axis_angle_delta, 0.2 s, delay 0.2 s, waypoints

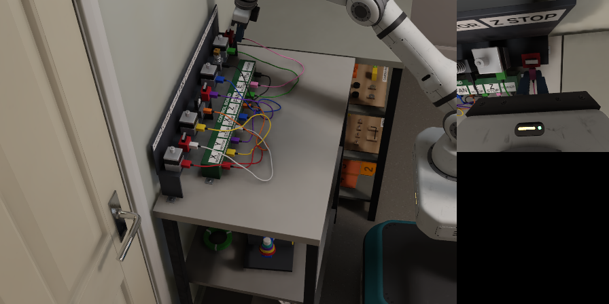R 710 -320 109, 18 -2 -98, -10 -99 0, 13. Base. Camera 438 1260 1314, 14 -66 -73, -99 -15 -6

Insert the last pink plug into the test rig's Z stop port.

position: 1.8 -0.2 0.0; rotation: -0.22 -0.98 -0.03 1.3; gripper: 0.0
base: 0.0 0.0 0.0
